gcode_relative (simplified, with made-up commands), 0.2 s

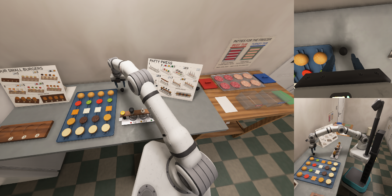R 542 549 75, 0 0 -100, 38 -93 0, 52. Base. Head 15 52. Camera -3 169 684, 60 16 -78, 25 -97 0

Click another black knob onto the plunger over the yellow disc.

G91 G1 X1.7 Y-0.1 Z-10.8
